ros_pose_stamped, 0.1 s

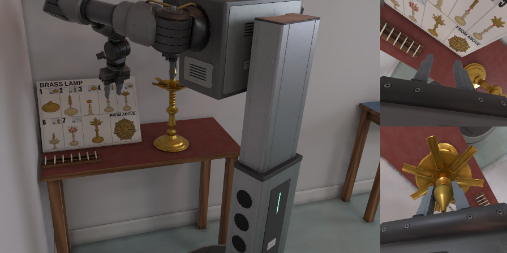R 447 -71 1027, 0 0 -100, -66 75 0, 33. L 547 159 965, 34 -7 -94, -4 -100 6, 42. Base. Camera -706 910 1496, 66 -62 -42, -67 -74 4
right_pose: {position: {x: 0.4473, y: -0.0709, z: 1.0275}, orientation: {x: -0.351, y: 0.936, z: -0.002, w: 0.000}}
right_gripper: {position: 0.0331}
left_pose: {position: {x: 0.5468, y: 0.1585, z: 0.9654}, orientation: {x: 0.985, y: -0.016, z: 0.171, w: 0.033}}
left_gripper: {position: 0.0419}
base: {forward: 0.0000, left: 0.0000, turn_left: 0.000}

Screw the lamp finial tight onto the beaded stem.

right_pose: {position: {x: 0.4475, y: -0.0709, z: 1.0273}, orientation: {x: -0.298, y: 0.955, z: -0.002, w: 0.000}}
right_gripper: {position: 0.0001}
left_pose: {position: {x: 0.5467, y: 0.1584, z: 0.9655}, orientation: {x: 0.985, y: -0.016, z: 0.171, w: 0.032}}
